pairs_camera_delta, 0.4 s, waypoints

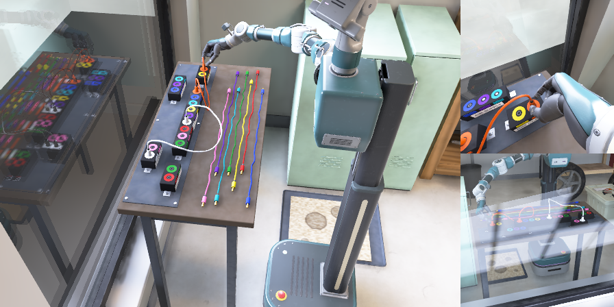R -110 -419 1960, -50 85 17, -65 -49 58, 10, tips 15 30 124, 15 65 125, 6 45 67, -10 41 60, -22 40 55. Base. Camera 1120, 0 -73 -69

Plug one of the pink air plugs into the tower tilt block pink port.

position x=+7 y=-56 z=-46 rotation rx=+2.0 ry=-4.0 rz=-6.6 grip=-1 thumb thumb_x=+0 thumb_y=+0 thumb_z=+0 index index_x=+0 index_y=-1 index_z=+0 middle middle_x=+0 middle_y=-2 middle_z=+6 ring ring_x=+0 ring_y=+0 ring_z=+5 little little_x=+1 little_y=-1 little_z=+4 | base forward=+0 left=+0 turn_left=+0.0
